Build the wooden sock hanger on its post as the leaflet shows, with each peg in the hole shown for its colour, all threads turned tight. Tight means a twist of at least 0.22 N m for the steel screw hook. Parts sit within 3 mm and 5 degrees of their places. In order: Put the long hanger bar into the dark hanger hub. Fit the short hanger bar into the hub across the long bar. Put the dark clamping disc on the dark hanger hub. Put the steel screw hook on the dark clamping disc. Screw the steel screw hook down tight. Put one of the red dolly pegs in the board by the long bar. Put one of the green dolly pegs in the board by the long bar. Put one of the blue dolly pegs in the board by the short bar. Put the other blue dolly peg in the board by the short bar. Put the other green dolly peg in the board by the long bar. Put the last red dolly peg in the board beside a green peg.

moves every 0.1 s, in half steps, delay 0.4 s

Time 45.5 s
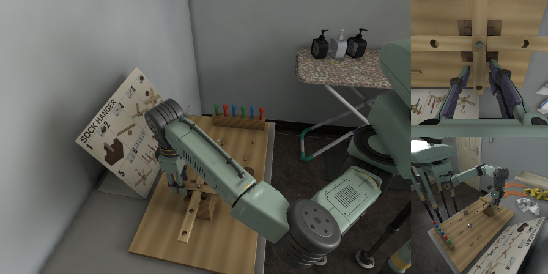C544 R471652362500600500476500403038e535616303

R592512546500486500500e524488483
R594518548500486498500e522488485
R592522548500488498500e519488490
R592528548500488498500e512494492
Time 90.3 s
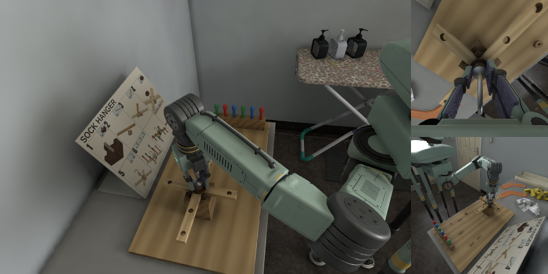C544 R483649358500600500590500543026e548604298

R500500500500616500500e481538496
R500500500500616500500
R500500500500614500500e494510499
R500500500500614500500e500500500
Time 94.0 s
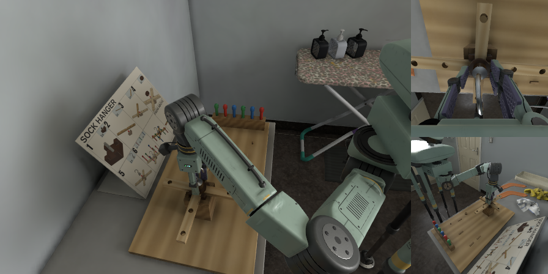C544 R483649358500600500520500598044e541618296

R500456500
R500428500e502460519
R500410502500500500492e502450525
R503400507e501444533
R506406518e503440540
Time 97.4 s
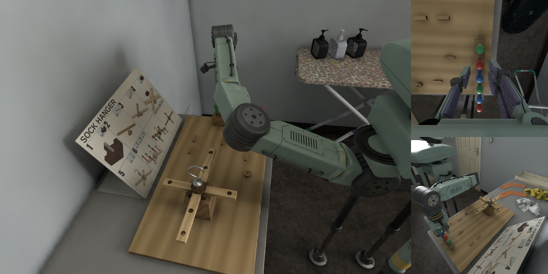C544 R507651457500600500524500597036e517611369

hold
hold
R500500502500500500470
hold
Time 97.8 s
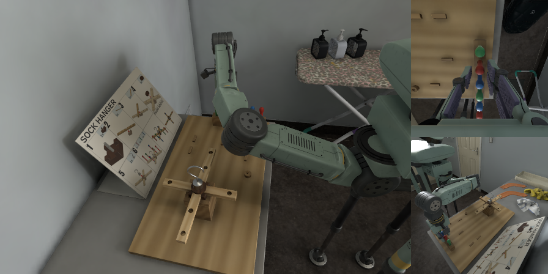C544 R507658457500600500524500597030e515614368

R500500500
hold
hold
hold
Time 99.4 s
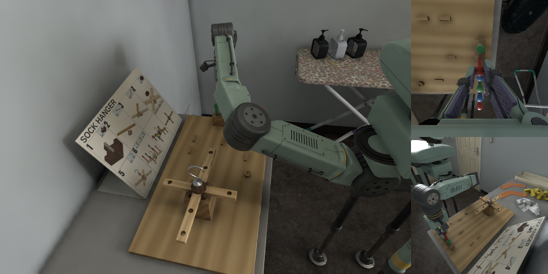C544 R507644456500600500524500597016e518608370

R457482400e504500421
R456482398498498500500e507502424
R455480399e510502430
R455480399e513502433
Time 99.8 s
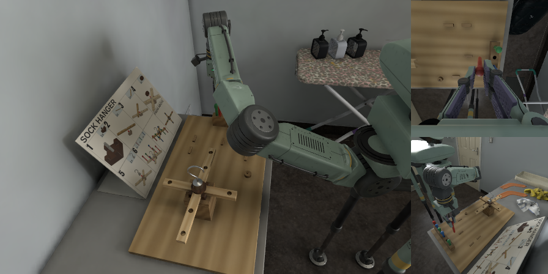C544 R500635441500600501524500597016e519605360

R455480399e515502436
R457480402e515504442
R455480399500498500500e516504446
R456480398e518502449
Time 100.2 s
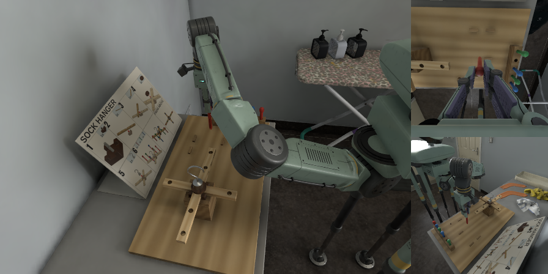C544 R490631417500600500523500597016e521605340

R457482400e523494454
R458482398e528486457
R463484395e533484456
R471486395498498500500e535484457
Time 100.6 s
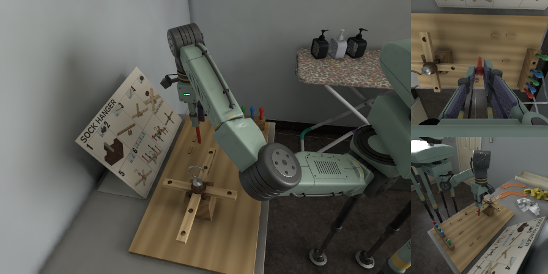C544 R482627398500600501522499598016e524606330

R480488391e537488453
R488492393e537492453
R495496388e542494450
R500498391e544496451
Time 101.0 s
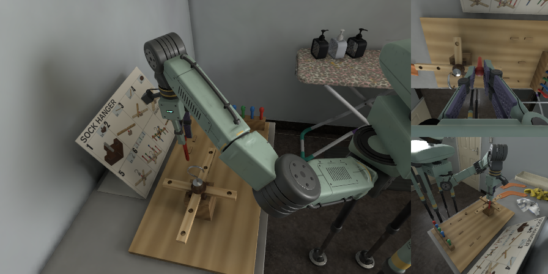C544 R473623374500600501521499598016e532603318

R503498388e544498453
R505500390500498500500e541500456
R506504393e538504459
R505510405e533508464
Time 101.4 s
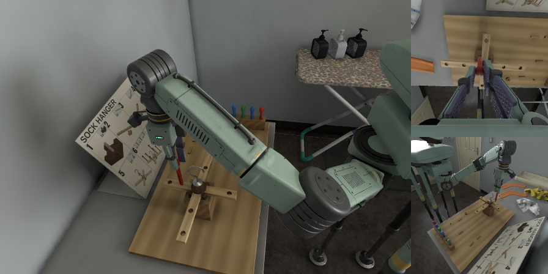C544 R472622353500600500521500598016e538602311

R504522437e523512472
R503532470
R500524490
hold
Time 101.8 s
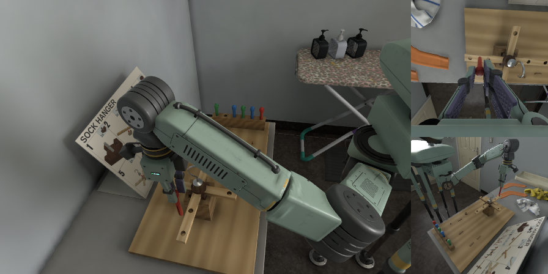C544 R473622330500600501520499598016e547602301

hold
hold
hold
R502508502
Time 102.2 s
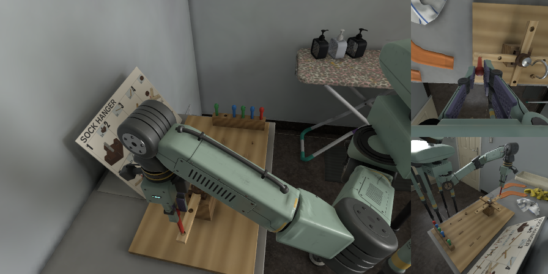C544 R474627324500600500520500598016e550605296

R502518502
R500526500
R500532500
R500548500e508520483
R500562500e509526479
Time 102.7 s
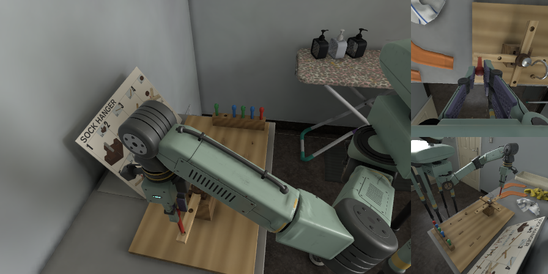C544 R474628324500600500520500598016e550605296

R500572500e507532477
R500570500e507534477
R500556500
R500538500
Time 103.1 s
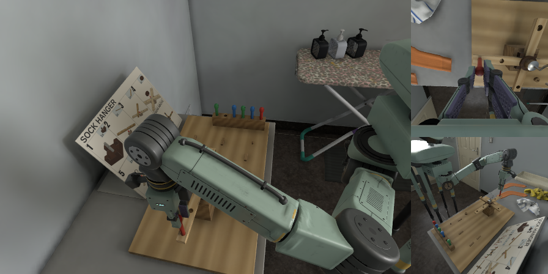C544 R474636324500600500520500598016e551609293

R500520500
hold
hold
hold
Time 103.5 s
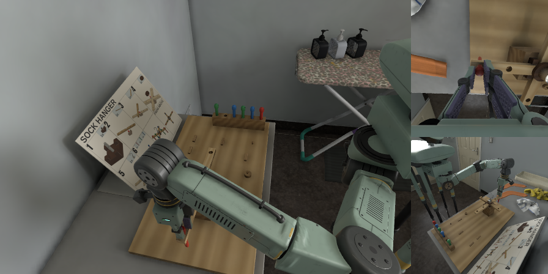C544 R474650324500600500520500598016e552615289

R500500500500500500514
hold
hold
hold
hold
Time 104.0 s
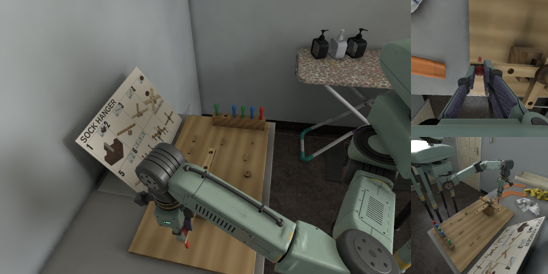C544 R474651324500600500520500598016e552617288

hold
hold
hold
R500476500
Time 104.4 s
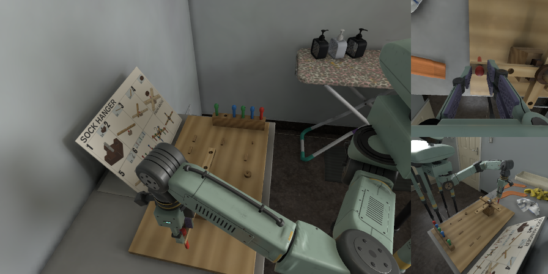C544 R474651324500600500520500598030e552617288

R499452506500500500506
R490436526e483462531
R478436552e466458548
R468460579e452470557
R465486599e443484559
R471502608e448492556
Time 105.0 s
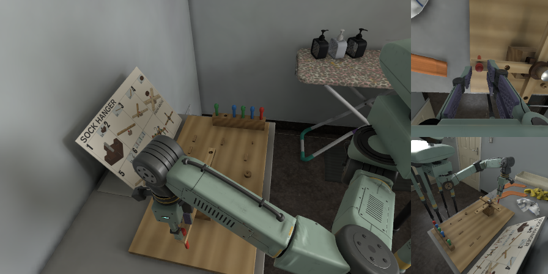C544 R473645325500600501520499598031e551615290

R483504611500502502500e455492553
R498506615e462494549
R510508615e467494546
R524510612e472494541
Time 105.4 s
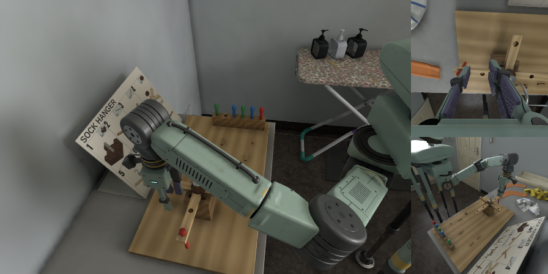C544 R466638345501600500520500598036e540608303

R532510610e477494540
R537510607e478494540
R538510609500502500500e477494546
R539510607e476492550
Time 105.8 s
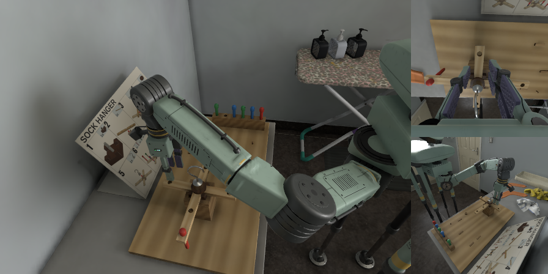C544 R467639366500600500521500598036e534607311

R537510605e475494554
R537510605e476494558
R537512607502502498500e475500564
R537512607e468518569
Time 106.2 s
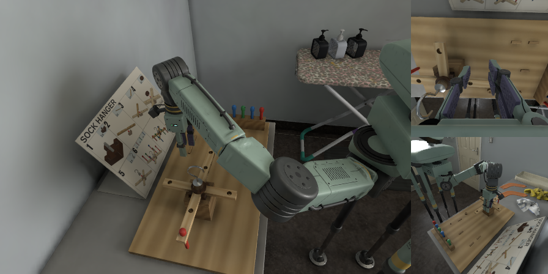C544 R475642392500600499522501598036e528605323

R538512609e468522575
R537510607e476512579
R537510607e485502583
R539510607e490500586
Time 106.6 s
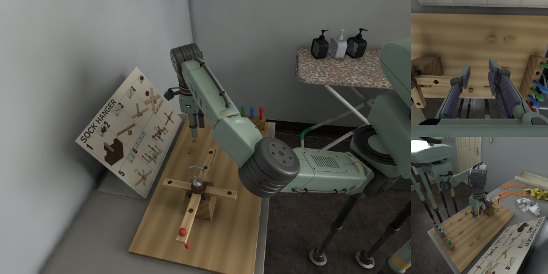C544 R483644415500600500523500597036e522606337

R537510605e496500587
R536510603502502500500e499504586
R535510596e503502585
R525516569
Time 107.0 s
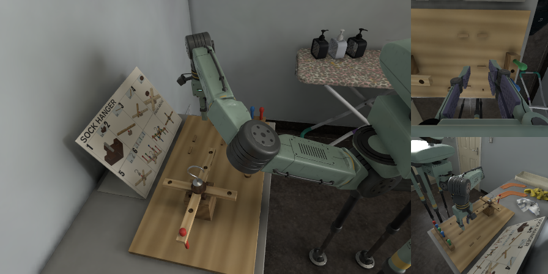C544 R490646435500600500523500597036e518607350

R513520540
R505514515
hold
hold
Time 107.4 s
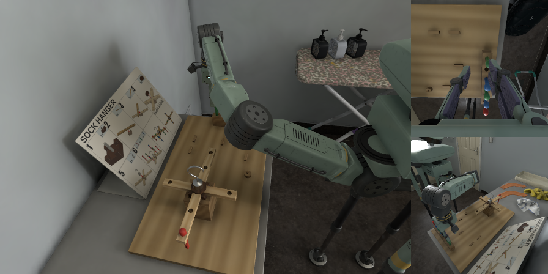C544 R498649457501600500524500597036e518608371

hold
R498516500500500502495
R498532502
R498540502
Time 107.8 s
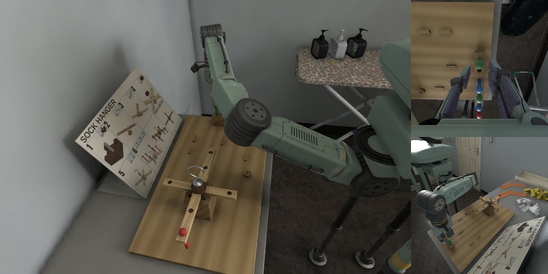C544 R499650459500600500523500597036e518609373

R500534500
R500520498
hold
R500500500
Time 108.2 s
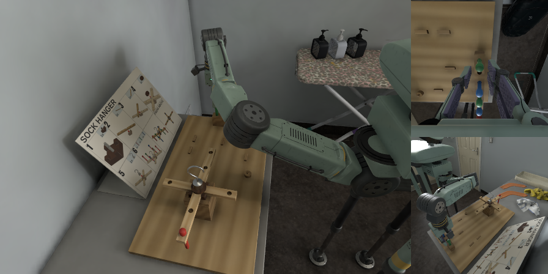C544 R498655459499600500524500597031e517611372

R500500500500500498469
R500500500
hold
hold
